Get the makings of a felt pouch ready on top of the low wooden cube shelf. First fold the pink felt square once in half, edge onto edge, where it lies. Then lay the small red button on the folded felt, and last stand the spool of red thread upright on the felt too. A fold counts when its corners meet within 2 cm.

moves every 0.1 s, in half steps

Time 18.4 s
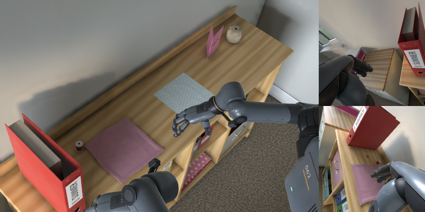C551 R562789462499600500400499497096t517487622i529606624m506607625r482607621e675755462 L497749362500600500600500504096t517513622i529394623m506393625r482393621e564701283

hold
R494498506500504500500t500506502i499494501m500494500r501494500
R482494514500508500500t500511502i499489501m500488500r501488500
R462488530500516500500t500512501i499489501m500488500r501488500
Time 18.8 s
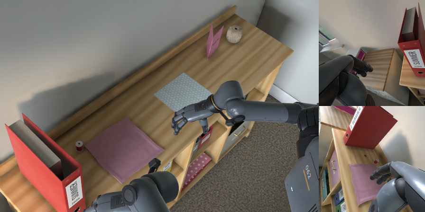C551 R559788464499600500400499501085t517495624i528597625m506598625r483598621e673756463 L497749362500600500600500504096t517513622i529394623m506393625r482393621e563701283

R444482548500526500500t500512500i499488500m500488500r501489500
R431480561500532500500t500510500i499488500m500488500r501488500
R424476565500536500500t500511500i499489500m500488500r501488500
R423476567500538500500t500513500i499489500m500488500r501488500 L500500500
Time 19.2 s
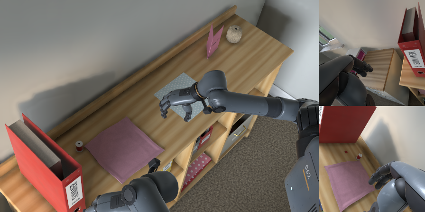C551 R544784478500600499403500526058t517509624i527583625m506584625r484583621e657760469 L497749362500600500600500504096t517513622i529394623m506393625r482393621e564701283

R423474567503538499500t500511500i499488500m500488500r501488500
R424474565503536499500t500510500i499489500m500488500r501489500
R424474565502536501500t500509500i499494500m500495500r500495500
R421476566502538501500t500502500i500497500m500496500r500496500
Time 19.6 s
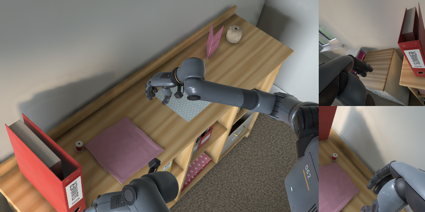C551 R528778492500600500414500551034t517521624i526571625m506572625r485572621e637760474 L497749362500600500600500504096t517513622i529394623m506393625r482393621e564701283

R420476568502538501500t500503500
R426480565502532501500t500502499i500497499
R431482561502526501500t500507498i500495499m500497499
R447488547502516501500t500501500i500499500m500499500
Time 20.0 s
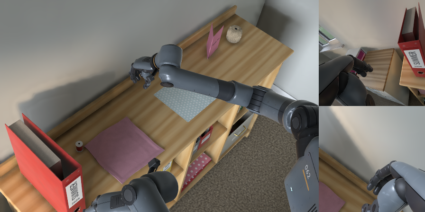C551 R512774506500600499428501569026t517525623i525567624m506569624r485570621e617756475 L497749362500600500600500504096t517513622i529394623m506393625r482393621e564701283

R464494532502508501500i500502500
R480500516
R494500506i500501500m500501500
hold
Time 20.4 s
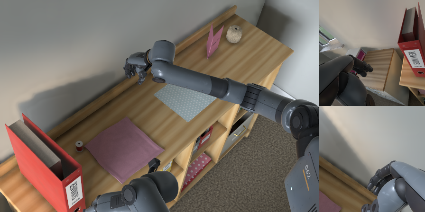C551 R509774509500600500429500570030t517523624i526570624m506570625r485570621e611753475 L497749362500600500600500504096t517513622i529394623m506393625r482393621e563701283

hold
hold
R498504499 L500502500
R500510500e501508503 L500510500e500510500
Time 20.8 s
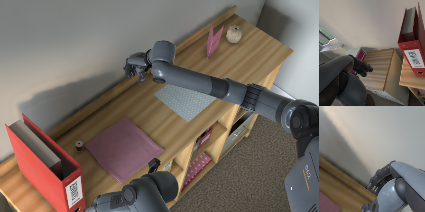C551 R508774509500600500429500570030t517523624i526570624m506570625r485570621e611754475 L497749362500600500600500504096t517513622i529394623m506393625r482393621e563701283

R500520500e501518503 L500522500e500522500
R501530498e501530503 L500530500e500532500
R500540500e500538500 L500538500e500540500
R500550500e501544498 L501548498e501544498
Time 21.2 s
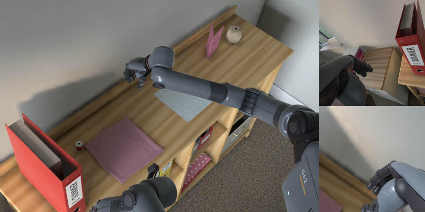C551 R508782509500600500429500570030t517523624i526570624m506570625r485570621e611759476 L497757362500600500600500504096t517513622i529394623m506393625r482393621e563708283

R500550500e501544498 L500550500e500544500
R501544498e500542500 L498544499e500542500
R501540498e500542500 L500542500e500542500
R500540500e500540500 L501540498e500540500
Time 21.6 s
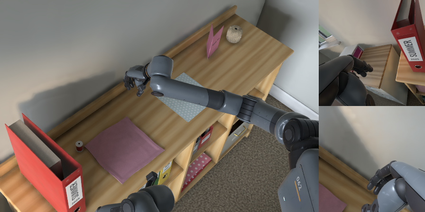C551 R508792509500600500429500570030t517523624i526570624m506570625r485570621e612769475 L497767362500600500600500504096t517513622i529394623m506393625r482393621e563717283

R500542500e500540500 L501542498e500540500
R500540500e500540500 L500538500e500540500
R500540500e500542500 L500540500e500542500
R500542500e500542500 L500542500e500542500
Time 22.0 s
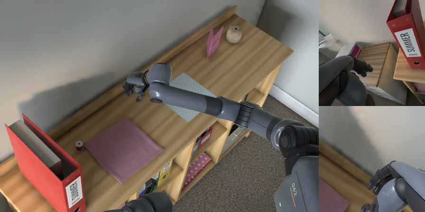C551 R508801509500600500429500570030t517523624i526570624m506570625r485570621e612778475 L497776362500600500600500504096t517513622i529394623m506393625r482393621e563726283

R500540500e500542500 L500540500e500540500
R501540498e500542500 L500540500e500540500
R501540498e500542500 L500542500e500542500
R502540501e500542500 L501540498e500542500
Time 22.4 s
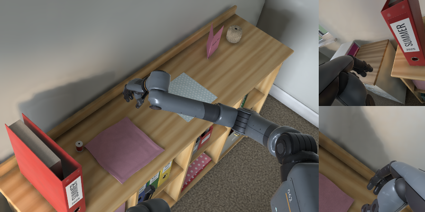C551 R508810509500600500429500570030t517523624i526570624m506570625r485570621e612787475 L497785362500600500600500504096t517513622i529394623m506393625r482393621e563735283

R500540500e500540500 L500540500e500542500
R500538500e499538502 L500538500e500540500
R500538500e500540500 L500540500e500540500
R500540500e500540500 L501540498e500540500
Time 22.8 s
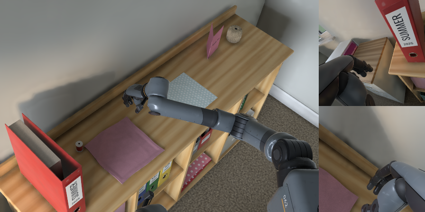C551 R508818509500600500429500570030t517523624i526570624m506570625r485570621e612796475 L497794362500600500600500504096t517513622i529394623m506393625r482393621e563744283

R500542500e500540500 L503540499e500540500
R500540500e500540500 L500538500e500540500
R501536498e500540500 L500538500e500540500
R501530498e499538502 L500532500e500536500
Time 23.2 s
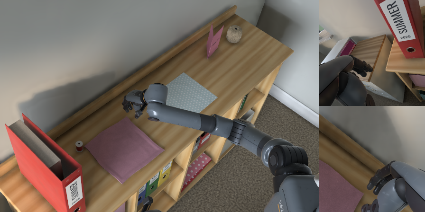C551 R508827509500600500429500570030t517523624i526570624m506570625r485570621e612804475 L497802362500600500600500504096t517513622i529394623m506393625r482393621e563753283

R500520500e496530502 L500520500e500528500
R500508500 L500508500
hold
hold
